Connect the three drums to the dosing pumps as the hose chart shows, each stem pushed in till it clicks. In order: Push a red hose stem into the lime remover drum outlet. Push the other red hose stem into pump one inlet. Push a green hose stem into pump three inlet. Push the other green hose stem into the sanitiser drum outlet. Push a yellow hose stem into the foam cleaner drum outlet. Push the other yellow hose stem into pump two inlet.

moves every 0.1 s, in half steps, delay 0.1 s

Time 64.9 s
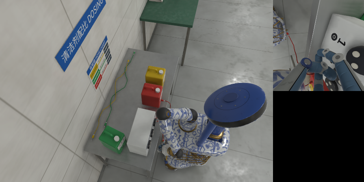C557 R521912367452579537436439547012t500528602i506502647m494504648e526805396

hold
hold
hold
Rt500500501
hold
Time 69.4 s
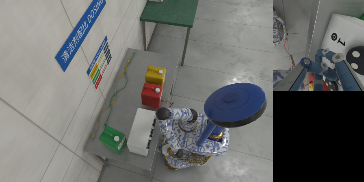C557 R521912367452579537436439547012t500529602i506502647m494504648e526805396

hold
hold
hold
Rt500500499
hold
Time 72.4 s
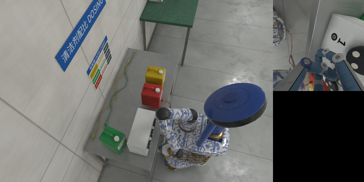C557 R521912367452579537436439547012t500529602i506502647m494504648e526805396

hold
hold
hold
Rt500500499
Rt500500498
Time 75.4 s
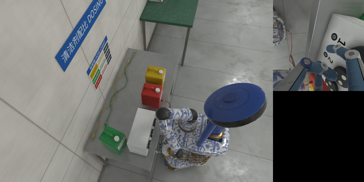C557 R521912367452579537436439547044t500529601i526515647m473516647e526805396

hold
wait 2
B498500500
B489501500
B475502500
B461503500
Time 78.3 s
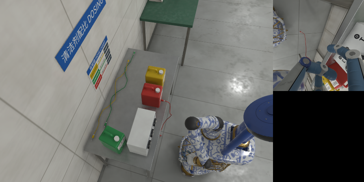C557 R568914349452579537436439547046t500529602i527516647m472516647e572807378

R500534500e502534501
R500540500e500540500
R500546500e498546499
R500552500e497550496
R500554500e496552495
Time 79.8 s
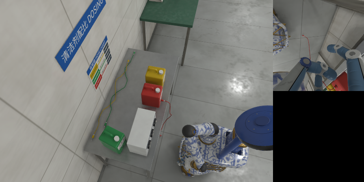C557 R568949349452579537436439547046t500529602i527516647m472516647e572840377

R500542500e500544500
R500542500e500542500
R500540500e502540501
R500544500e500542500
R500544500e500544500
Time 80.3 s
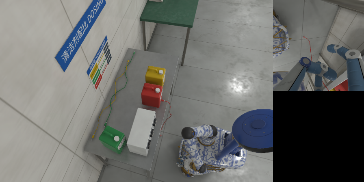C557 R568960349452579537436439547046t500529602i527516647m472516647e572851377

R500542500e499542502
R500540500e501540503
R500542500e500544500
R502542501e500544500
R500544500e498544499
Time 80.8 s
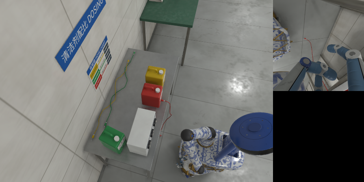C557 R568971349452579537436439547046t500529602i527516647m472516647e572863377

R500544500e500542500
R500544500e500542500
R500540500e501540503
R500540500e501542503
R499544502e500546500
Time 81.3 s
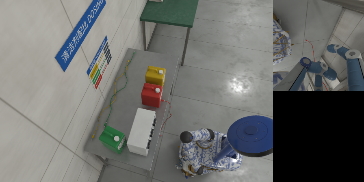C557 R568983349452579537436439547046t500529602i527516647m472516647e572874377

R499546502e498544499
R500544500e500542500
R502542501e500544500
R500542500e500544500
R500542500e500542500
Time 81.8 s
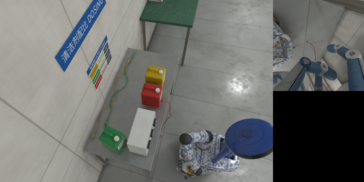C557 R568994349452579537436439547046t500529602i527516647m472516647e572886377

R500542500e500542500
R500540500e500540500
R500538500e502538501
R500538500e502540501
R500536500e503538504
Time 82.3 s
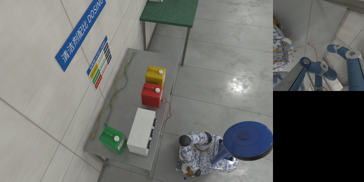C557 R568999349452579537436439547046t500529602i527516647m472516647e572897377

R500530500e505534507
R500522500e504526506
R500516500e501518503
R500510500e498512499
hold
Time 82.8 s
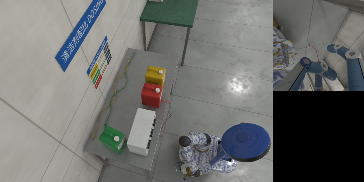C557 R568999349452579537436439547046t500529602i527516647m472516647e573904378

R500502500
hold
hold
R496516482491502495500
R490532463479502489500
R481546441468502484500
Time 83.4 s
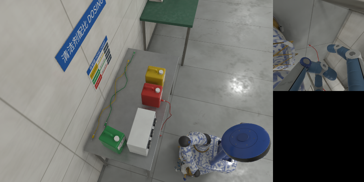C557 R568999348453581535435441548046t500529602i527516647m472516647e572906378

R474550424458502481500
R464548412453498483500
R455540408449494485500e460542538
R446530407451488491500e460544543
R438522410451482495500e464544544
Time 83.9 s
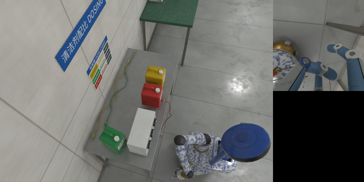C557 R560999327465594505429470564046t500529602i527516647m472516647e563914384

R432514418451474500500e467542553
R428510430453466503500e467546555
R430508449462458508500e473542558
R434508466471452512500e479540554
R447514489480446517500
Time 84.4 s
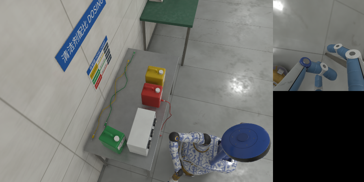C557 R543999306471588462414493550046t500529602i528516647m472516647e554926396

R461524511491444518500
R473532531500444518500
R480540544506444519500
R487548556513446518500
R490552564519448516500
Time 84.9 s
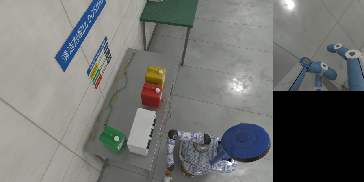C557 R533999310482582445402481504046t500529602i528516647m472516647e554928401

R493556575522448514500
R492556581525450513500
R492558590527450514500
R492562595529452513500
R492564599530452511500
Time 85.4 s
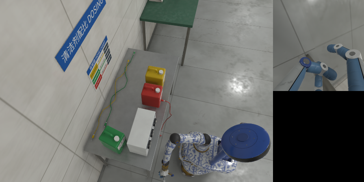C557 R532999330494590456415473455046t500529602i528516647m472516647e556924390

R491562601531452509500
R488558604531454509500
R489558606532454507500
R489556606532456507500
R488554608533456506500
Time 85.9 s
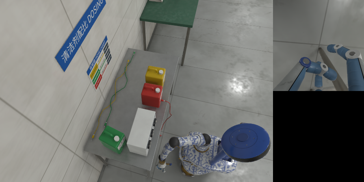C557 R529999357501598480445483418046t500529602i528516647m472516647e554930383

R487552610534454504500
R485550609534454504500
R487548610535456502500
R490546612535456502500
R493542611538456501500
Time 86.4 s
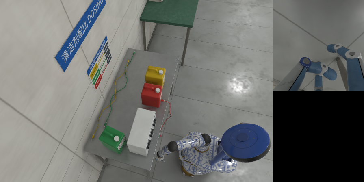C557 R526999387500600509483509402046t500529602i528516647m472516647e552942377

R497540611538456499500
R500538610539458498500
R505534610539460498500
R513530612542460497500
R518526610545462496500
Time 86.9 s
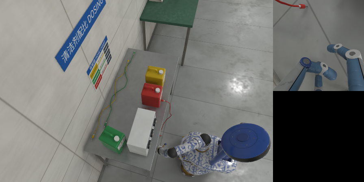C557 R525999418494592540522540411046t500529602i528516647m472516647e552960368

R526520608548466498500
R531514606551468497500
R536502597549472496500
R537496582544480498500
R525496548529488501500
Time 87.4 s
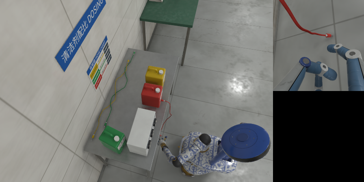C557 R532999447482569570548568445046t500529602i528516647m472516647e566991353

hold
hold
R503502499
Re494494504
hold
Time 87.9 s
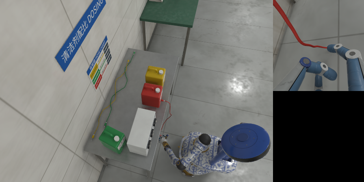C557 R535999453478560577550574456046t500529602i528516647m472516647e574999350

R500500500
Re492494503
hold
Re488490505
Re485486508
